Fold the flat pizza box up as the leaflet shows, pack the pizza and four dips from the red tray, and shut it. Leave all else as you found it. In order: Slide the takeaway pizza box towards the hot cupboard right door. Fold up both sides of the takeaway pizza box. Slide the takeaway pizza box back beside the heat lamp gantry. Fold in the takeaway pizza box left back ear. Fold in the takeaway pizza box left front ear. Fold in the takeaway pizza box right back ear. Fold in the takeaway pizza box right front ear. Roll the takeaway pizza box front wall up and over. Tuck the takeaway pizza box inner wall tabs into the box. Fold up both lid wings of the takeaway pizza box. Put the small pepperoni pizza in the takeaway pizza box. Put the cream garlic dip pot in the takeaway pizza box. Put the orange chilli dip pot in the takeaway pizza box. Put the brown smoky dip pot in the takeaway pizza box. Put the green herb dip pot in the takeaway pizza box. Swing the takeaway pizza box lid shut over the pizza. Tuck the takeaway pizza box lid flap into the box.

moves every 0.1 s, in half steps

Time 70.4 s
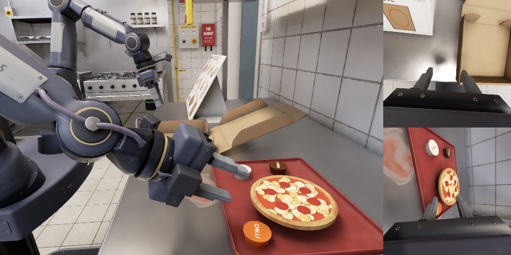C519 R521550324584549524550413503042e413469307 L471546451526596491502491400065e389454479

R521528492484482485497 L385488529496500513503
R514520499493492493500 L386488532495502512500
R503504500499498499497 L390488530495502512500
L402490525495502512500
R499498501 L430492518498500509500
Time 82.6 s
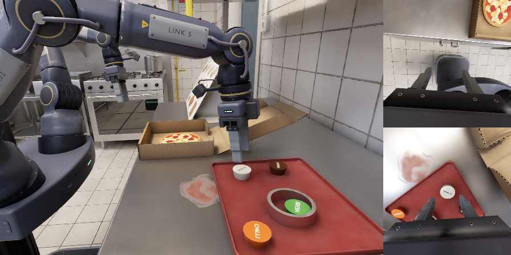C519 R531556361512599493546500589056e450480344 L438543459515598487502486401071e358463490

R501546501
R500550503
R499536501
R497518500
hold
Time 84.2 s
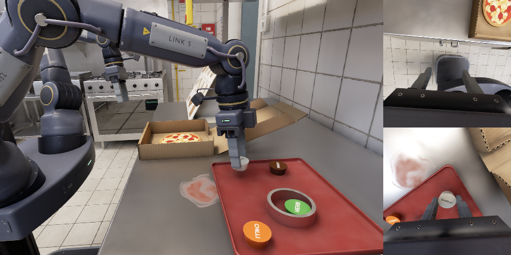C519 R529559364513599494546500589041e450481344 L438543459515598487502486401071e358463490

R445452561
R436454572
R431464578499496501500
R429478579499488501500
R429490582501482501500
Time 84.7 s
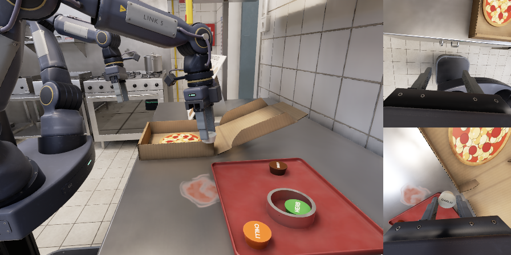C519 R512550384513599494541500591041e440470349 L438543460514598487502486401071e358463490

R429496582501478501500
R427496582500478500500e472478526
R425496583500476500500
R428498580500476500500
R428498580501478501500
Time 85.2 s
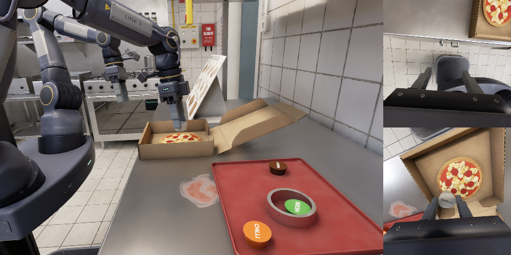C519 R492550406514599497520500598041e433465355 L438543460515598487502486401071e358463490

R428504580501482501500
R431512578500488500500
R433522575500494500500
R437530567
R453540549
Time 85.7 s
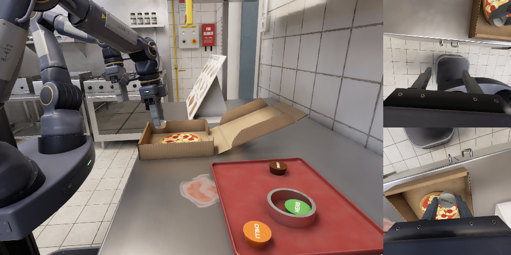C519 R475556426514599498513500599041e431464365 L438543460515598487502486401071e358463490

R479546521
R493546505
R497542497
R498528496500500500508
R500512497
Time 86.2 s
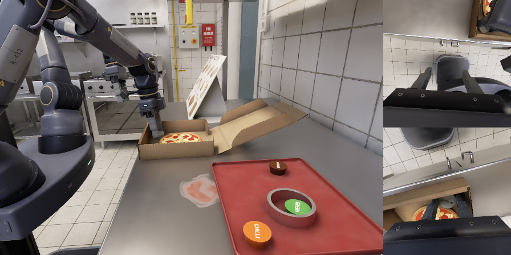C519 R474566427514599498513501599042e433467370 L438543460515598486502486401071e358463490

hold
hold
hold
hold
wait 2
R493474499
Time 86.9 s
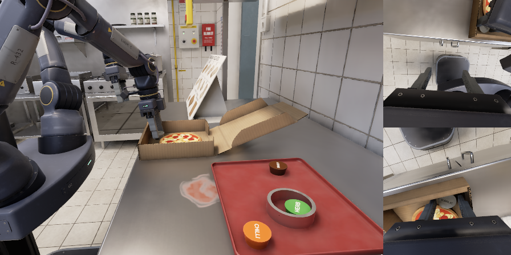C519 R474566427513599498513501599049e434467370 L438543460515598486502486401071e358463490

R491450498
R496438486
R507442466500502500500
R525460433500506500500
R539482409500508500500e489486447
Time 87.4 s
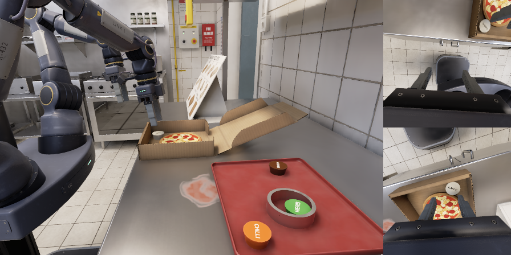C519 R475553420514599498515500599049e429463361 L438543460515598486502486401071e358463490

R548492393500510500500e490490445
R548492393500510500503
R549492394500510500500
R548492395500510500500
R548494393500510500500
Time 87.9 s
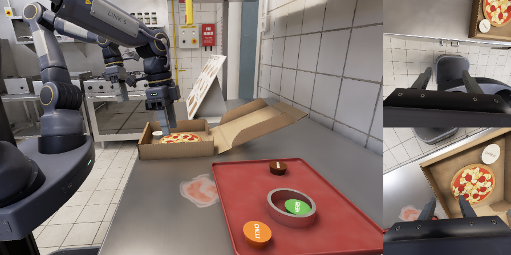C519 R489551392513599497524500597052e428461347 L438543460515598486502486401071e358463490

R548496393499510499500
R547500394499508499500
R548504395500508500500
R549504394500510500500
R547504394500510500503
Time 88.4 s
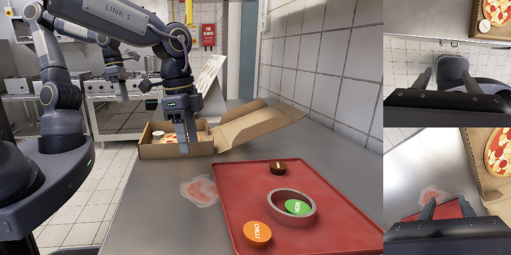C519 R503552364513599496532500595052e429464337 L438543459515598486502486401071e358463490

R547506394500510497500
R548506395499510499500
R547506397500510500500
R548506395500510500500
R547506397499510499500
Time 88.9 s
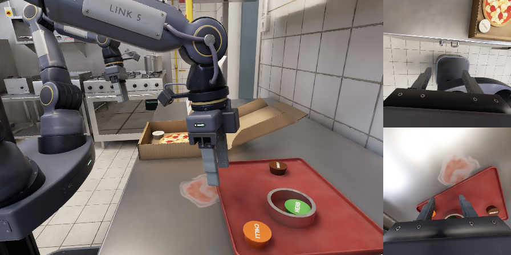C519 R516554335512599495541500591055e435471329 L438543459515598487502486401071e358463490

R545504398499508499500
R542504408499508499500
R531504429501506499500
R518500459
R504498487499502499500
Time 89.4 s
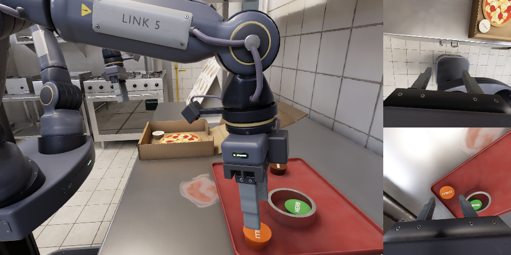C519 R526555314512599494546499589055e443479323 L438543459515598487502486401071e358463490

hold
hold
hold
hold
R499520501
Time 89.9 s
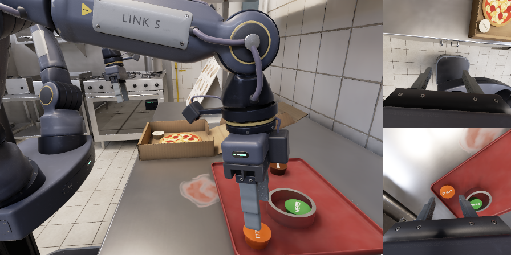C519 R526555315512599493547500588055e443479324 L438543459515598487502486401071e358463490

R499540501
R499550501
R499546501500500500484e513512504
R499528501
hold
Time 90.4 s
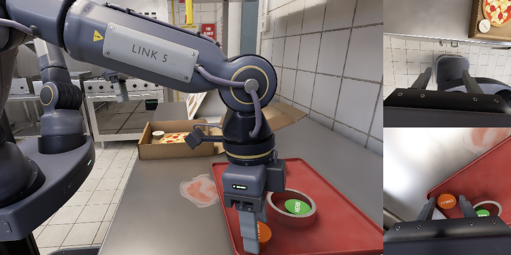C519 R526566315512599493547500588049e445482324 L438543459515598487502486401071e358463490

hold
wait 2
R499496501
R499480501
R493462507
R479454532
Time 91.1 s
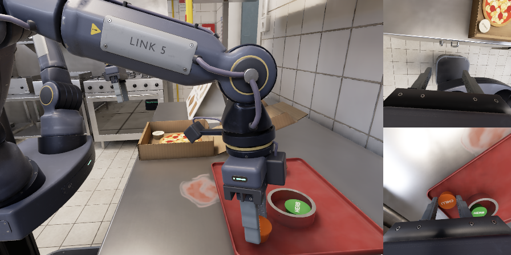C519 R526562316512599493547500588042e444480324 L438543459515598487502486401071e358463490

R464454559
R452456578
R447460587500498500500
R446470591500490500500
R446480591500480500500
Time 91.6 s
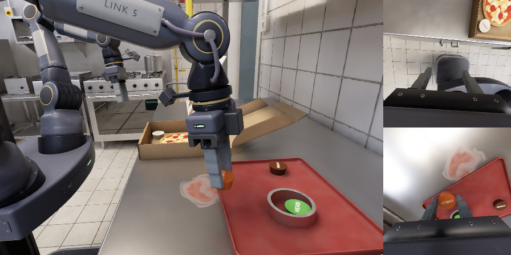C519 R514552336513599494544500590042e433468330 L438543459514598487502486401071e358463490

R446488591501470501500
R443494594501462501500
R440496597500460500500
R442496595500460500500
R444496592501460501500
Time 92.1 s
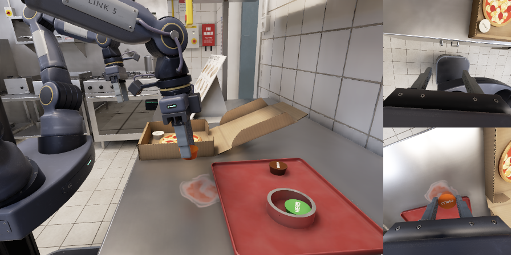C519 R499550361514599498512500599042e424462332 L438543459515598487502486401071e358463490

R443498594501460501500
R443498594500460500500
R442500595500462500500
R443508591500476500500
R445518588501490501500e506496538
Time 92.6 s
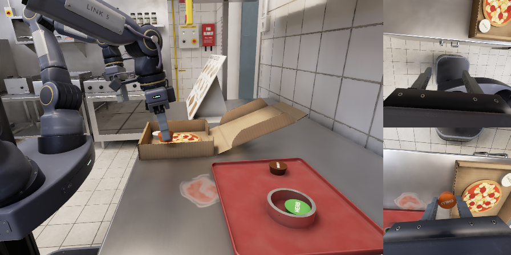C519 R484551386514599502480501598042e423460337 L438543459515598487502486401071e358463490

R449526584
R456532570
R473542543500500500500
R489546515
R497544500
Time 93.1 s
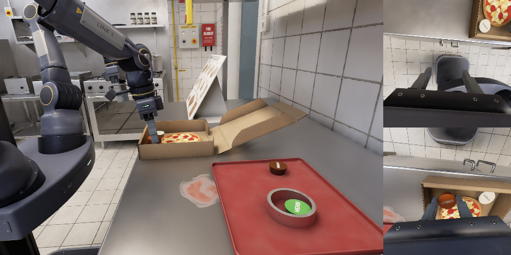C519 R475561401513599503478500598042e427461347 L438543460515598487502486401071e358463490

R498536496501500499508
R499520499
hold
hold
hold
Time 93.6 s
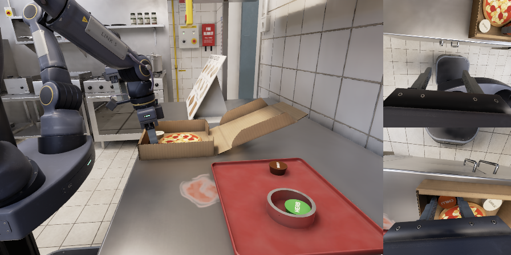C519 R475566401514599503478500598050e429462348 L438543460515598487502486401071e358463490

hold
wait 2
R494474497
R494450495
R505440491500502500500
R526442483501506499500
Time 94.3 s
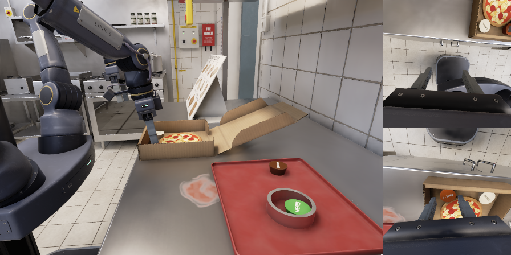C519 R475558400514599503479500598050e425460345 L438543460515598487502486401071e358463490

R559460470501510496500
R591480458498514493503
R608490452500516492500
R609492450500518492500
R606490450500518492500
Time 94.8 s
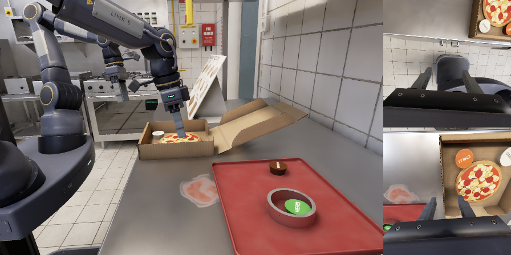C519 R499552389520598501492501600050e431464343 L438543460515598487502486401071e358463490

R605490452500516492504
R608494449501518490500
R604500453501516490500
R605506452499516489500
R605512452498516490500
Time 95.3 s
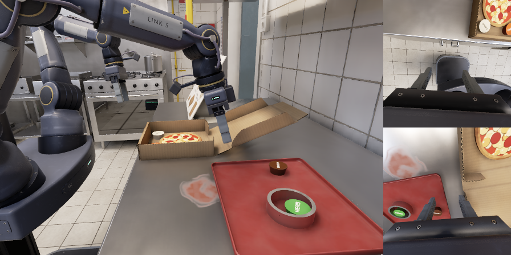C519 R528551377527596497507501600054e444474345 L438543460515598487502486401071e358463490

R605514454500518492503
R604514453501518490500
R591512458501514490500
R570508466500510492500
R541504481500506494500
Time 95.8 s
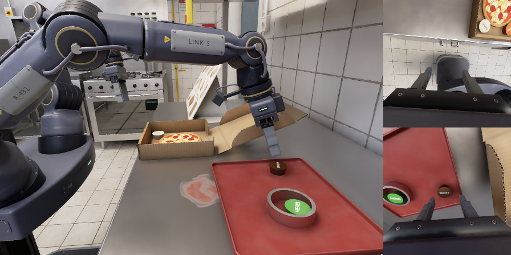C519 R553555366532594493521500598057e458491349 L438543459515598487502486401071e358463490

hold
hold
hold
hold
hold
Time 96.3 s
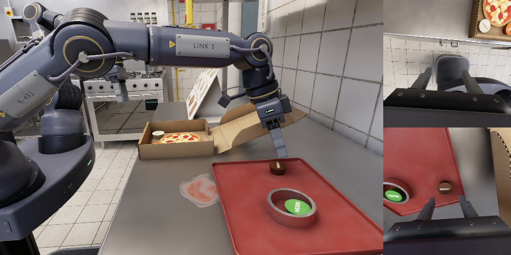C519 R555555365533594493522500598057e459493350 L438543459515598487502486401071e358463490

R497520500
R496540499
R496552496
R496546496
R494528497
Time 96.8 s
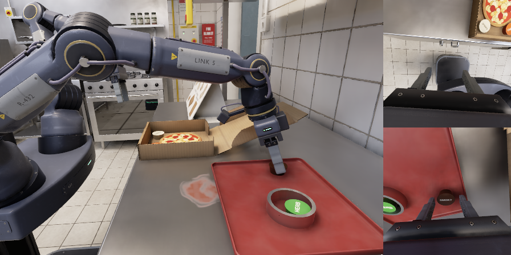C519 R554566364533594493522500598057e460495349 L438543459515598487502486401071e358463490

R496508499
hold
R499498499500500500483
hold
hold
hold
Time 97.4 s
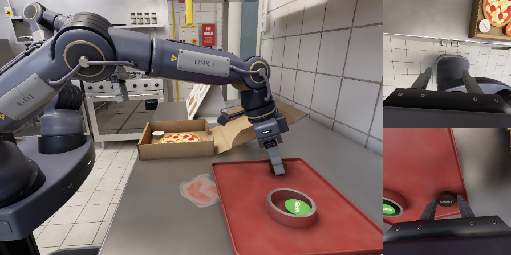C519 R554566364534594493522500598042e460495348 L438543459515598487502486401071e358463490

hold
hold
R497496500
R497480500
R492462503
R470452519
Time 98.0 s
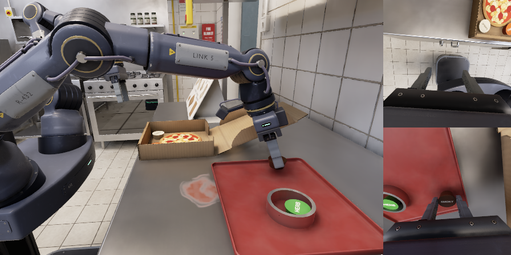C519 R553561365534594493522500598042e459493348 L438543459515598487502486401071e358463490

R444448533
R427448542
R420456547e447432511
R414472554499496501500
R414486557499492501500
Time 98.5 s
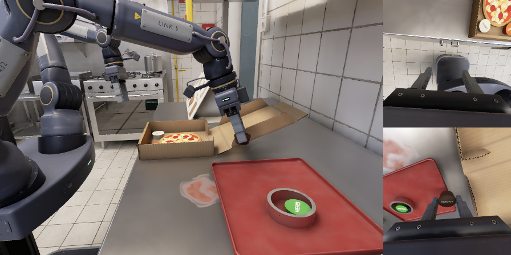C519 R533551378534594493520500598042e446475350 L438543460515598487502486401071e358463490

R413494559500490500500
R414494563500490500500 L499498499
R426496568501492501500
R442504571
R462526563
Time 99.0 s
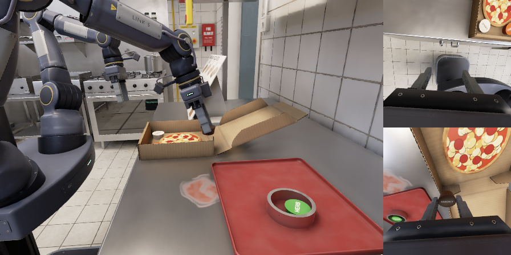C519 R514551396534594496513500599042e436467353 L438543460515598487502486401071e358463490

R477546552
R489554530
R495552509500498500500
R497544500
R499536499500500500508
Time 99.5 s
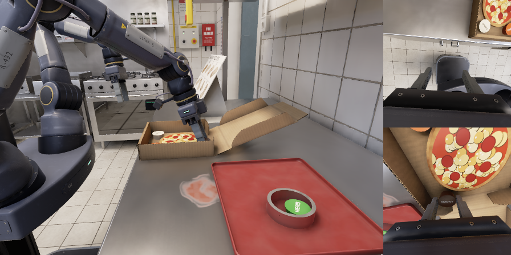C519 R512564401534594496513500599042e440470359 L438543460515598487502486401071e358463490

R499520499
hold
hold
hold
hold
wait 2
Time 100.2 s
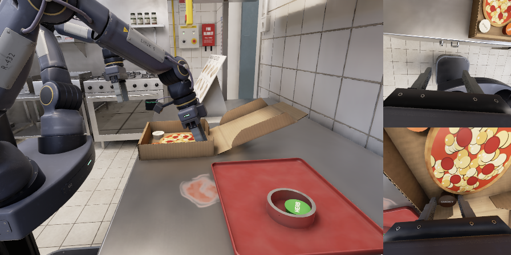C519 R512566401534594495513500599050e441471360 L438543460515598487502486401071e358463490

R490476499
R483452498
R484438491500502500500
R492442476501506501497
R515458447503514505500
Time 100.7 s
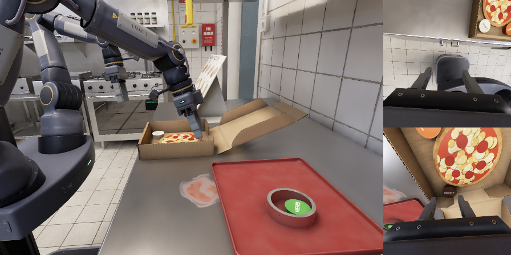C519 R509555399534594495515500599050e435466356 L438543460515598486502486401071e358463490

R538478416503522508500
R548490401503526508500
R548490401503526505497
R548494401503526505500
R548502404505526507500
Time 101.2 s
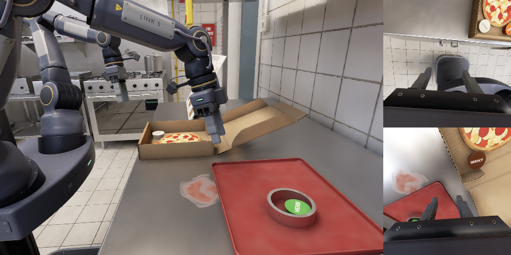C519 R522551375525596492537498593044e440470347 L438543459515598486502486401071e358463490

R550508402503526508500
R548512404502524507497
R548514401503524505500
R547516402503526505500
R548516401503526505500
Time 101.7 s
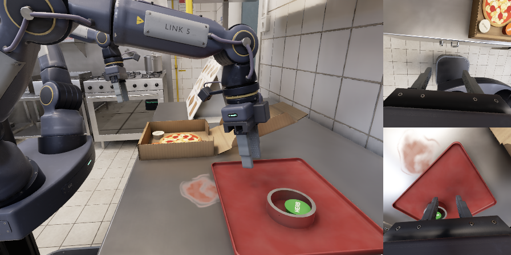C519 R536555349516598490558499582041e450481341 L438543459515598487502486401071e358463490

R547516408503524505497
R541512418503522505500
R533510436502518504500
R518504462500510503500
hold
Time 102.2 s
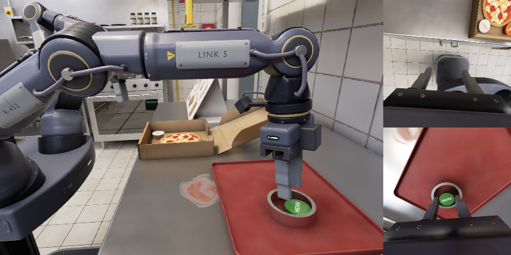C519 R546558330509599490571500570038e462500338 L438543459515598487502486401071e358463490

R499496499
hold
hold
R499506499
R499512499501502499500
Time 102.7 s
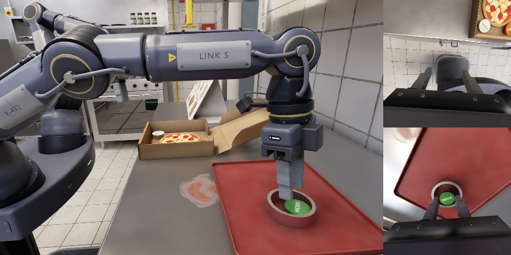C519 R546559330510599490571500570038e462500338 L438543459515598487502486401071e358463490

R499516499503504500500
R499516499501504501500
R499516501
R499514501501502501508
R499508499
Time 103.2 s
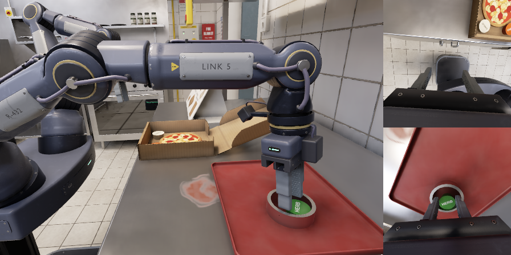C519 R546563330508599491573500568038e463503338 L438543459515598487502486401071e358463490

R499502499
hold
hold
hold
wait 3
R497504500
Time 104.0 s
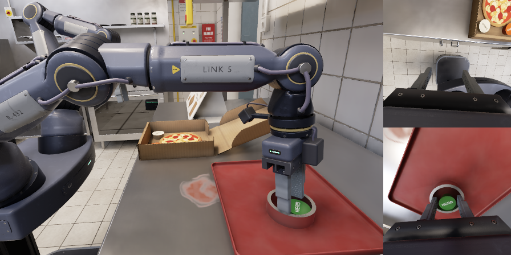C519 R546564329508599491573500568045e463503338 L438543459515598487502486401071e358463490

R497510500501500499496
R497514500
R497512500500500500500
hold
R499504499
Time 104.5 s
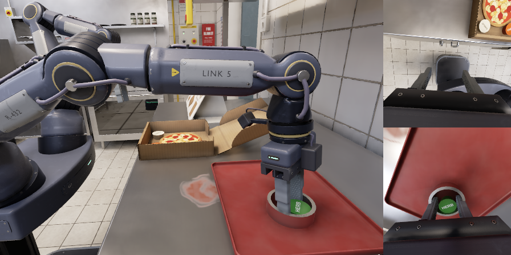C519 R546566330509599492573499568041e463503337 L438543459515598487502486401071e358463490

R501500496
R503498494
hold
hold
hold
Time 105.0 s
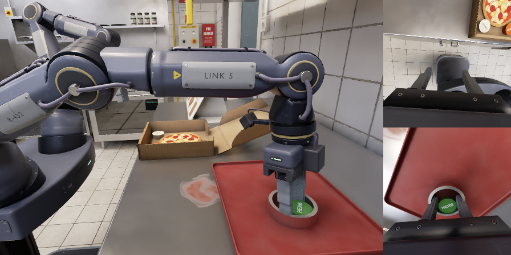C519 R547566329509599492573499568041e463504337 L438543459515598487502486401071e358463490

R499498499500500500496
hold
hold
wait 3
R497496500
R496490502
